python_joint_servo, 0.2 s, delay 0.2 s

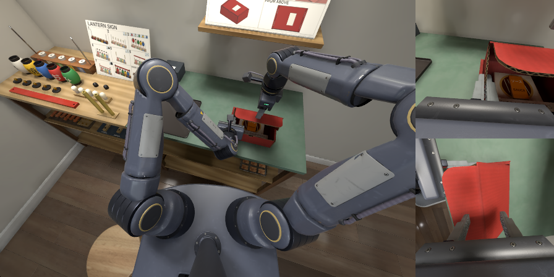R joints -14 20 1 98 -26 63 -53, 468 -175 201, 12 -2 -99, 97 -20 13, 60. L joints -21 60 26 120 -141 76 138, 480 -77 103, 91 -18 -38, -19 -98 2, 2. Torso joints 494. Base. Head 5 60. Camera 39 5 671, 50 4 -87, 9 -100 0
right.servo_j([-0.238, 0.342, 0.018, 1.703, -0.447, 1.106, -0.928])
right.gripper.move(0.060)
left.servo_j([-0.367, 1.039, 0.462, 2.100, -2.456, 1.333, 2.412])
left.gripper.move(0.002)
torso.move(0.494)
base.move(0.000, 0.000, 0.000)
head.move(0.086, 1.046)

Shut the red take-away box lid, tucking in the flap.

right.servo_j([-0.196, 0.423, 0.011, 1.685, -0.420, 1.089, -0.964])
left.servo_j([-0.362, 1.028, 0.470, 2.093, -2.441, 1.309, 2.397])
left.gripper.move(0.000)
